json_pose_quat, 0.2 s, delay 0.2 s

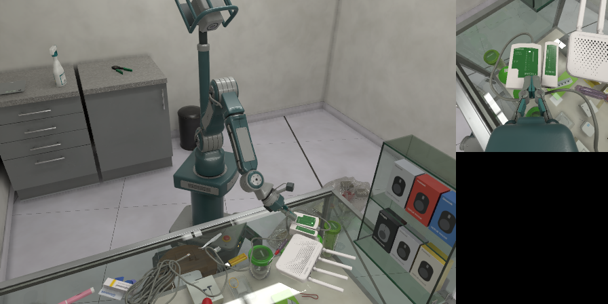R 484 -347 43, 79 3 -61, 5 -100 1, 0. Base. Camera 587 -1352 937, -28 80 -53, 94 33 0
{"arm": {"position": [0.484, -0.347, 0.043], "rotation": [0.006, -0.898, -0.024, -0.440], "gripper": 0.000}, "base": [0.000, 0.000, 0.000]}

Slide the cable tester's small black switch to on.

{"arm": {"position": [0.483, -0.349, 0.044], "rotation": [0.007, -0.900, -0.023, -0.436]}}
